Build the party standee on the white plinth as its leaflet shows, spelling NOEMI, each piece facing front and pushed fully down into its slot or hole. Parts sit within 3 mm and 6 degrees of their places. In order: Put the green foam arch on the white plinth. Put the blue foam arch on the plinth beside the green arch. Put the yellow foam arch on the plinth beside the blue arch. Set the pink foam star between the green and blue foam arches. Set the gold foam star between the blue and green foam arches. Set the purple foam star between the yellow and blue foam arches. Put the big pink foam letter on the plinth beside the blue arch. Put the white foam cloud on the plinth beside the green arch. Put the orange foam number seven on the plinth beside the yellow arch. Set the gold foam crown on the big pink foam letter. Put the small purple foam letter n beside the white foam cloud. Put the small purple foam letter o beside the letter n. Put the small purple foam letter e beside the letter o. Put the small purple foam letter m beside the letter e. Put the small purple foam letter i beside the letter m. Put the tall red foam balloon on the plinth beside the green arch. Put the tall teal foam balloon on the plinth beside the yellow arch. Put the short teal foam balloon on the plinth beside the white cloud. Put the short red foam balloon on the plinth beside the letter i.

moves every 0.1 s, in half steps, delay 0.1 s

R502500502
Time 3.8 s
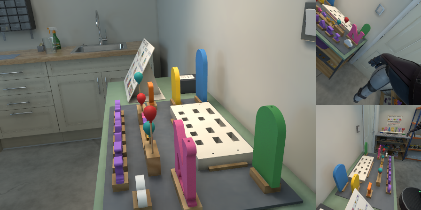C521 R419540319500600500598500519080t513490603i518589604m503590605r489590602l476588586e336475295

B502502502
B509507508
B518514515
B526521523
B534528530
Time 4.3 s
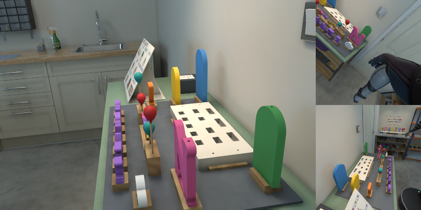C521 R425540325500600501598500521080t513490603i518589604m503590605r489590602l476588586e341476299

B541534537
B546538542
B550542546
B553544548
B553544547
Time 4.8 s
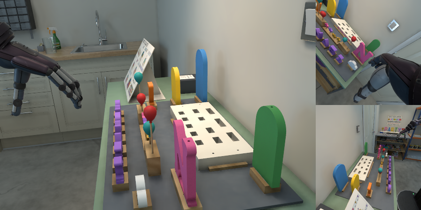C521 R451540360500600500594500534080t513490603i518589604m503590605r489590602l476588586e373476324

B552544547
B550542546
B546539543
B541534537
B536529532
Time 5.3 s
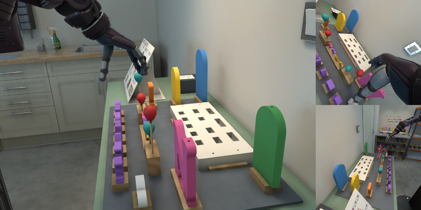C521 R480540414500600500586500550080t513490603i518589604m503590605r489590602l476588586e406475360

B528522525
B520516518
B511509509
hold
hold
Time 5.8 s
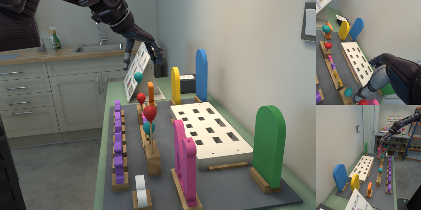C521 R488540436500600500583500556080t513490603i518589604m503590605r489590602l476588586e421475380

R496498499
hold
hold
hold
hold
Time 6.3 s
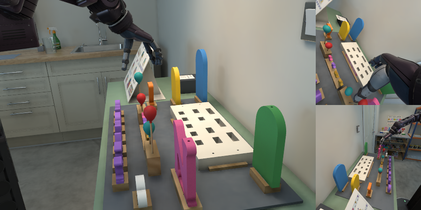C521 R488540435500600500583500556080t513490603i518589604m503590605r489590602l476588586e421475380

hold
E498500
E481497
E452493
E417489
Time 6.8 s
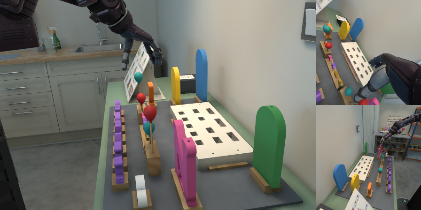C521 R488540435500600500583500556080t513490603i518589604m503590605r489590602l476588586e421475380

E391486
E382484
E392485
E421489
hold
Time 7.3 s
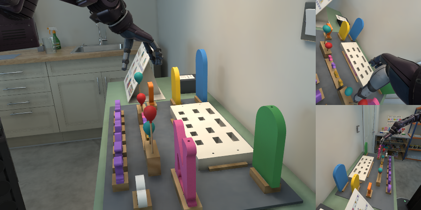C521 R488540435500600500583500556080t513490603i518589604m503590605r489590602l476588586e421475380

hold
hold
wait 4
Rm500499500
Ri498500500m500487500r500493501l500499501
Ri497500500m500460488r500468497l501483506
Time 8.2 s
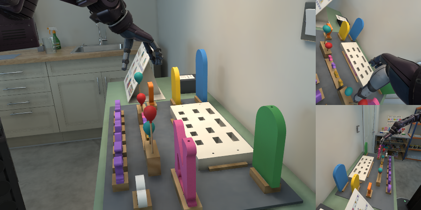C521 R488540435500600500583500556080t513490603i518589604m503590605r489590602l476588586e421475380

Ri496500500m501454471r501447475l505456499
Ri497500500m502464460r502455458l506447476
Rm502485469r501477462l504465460
Rr501495479l502487468
Rr500499494l500500485
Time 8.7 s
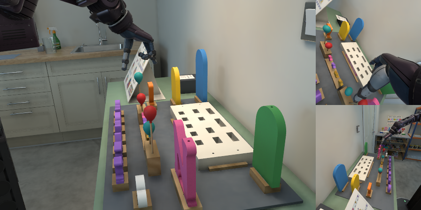C521 R488540435500600500583500556061t513490603i513589604m505538567r491534565l482532567e421475380

Rr500500498l501500497
R502500504r500500498l500500498
R518500502496500496500
R548498501491502493500
R585496502485504487500r500500498l500501499e564514516
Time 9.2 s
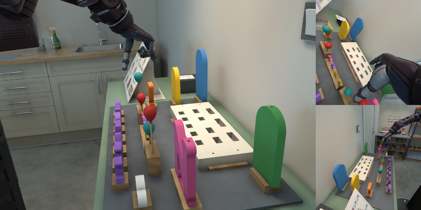C521 R488540435500600500583500556061t513489603i513589604m505537563r491533558l482532552e421476380

R619496506482506484500e589524525
R642496514482512480500e604540536
R653500521486520477500r500501499e607558544
R653506525490526477500e604574554
R639518522496532480500
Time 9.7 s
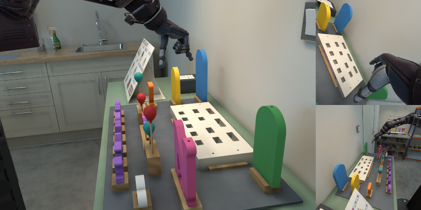C521 R517539436513598487587496550061t513489603i513589604m505537563r491533556l482533550e442484387

R618530516500538484500
R591542507503540490500e556584557
R566546499503536494500e541578550
R540548494504530498500e524566538
R521530494502520498500
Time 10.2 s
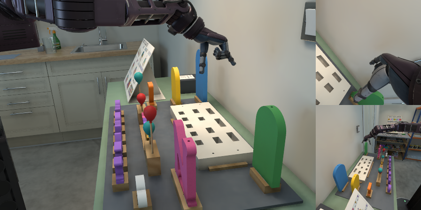C521 R544547439517597482597487523061t513489603i513589604m505537563r491534556l482533550e459503401

R508516497500510498500
R500502500
hold
hold
hold
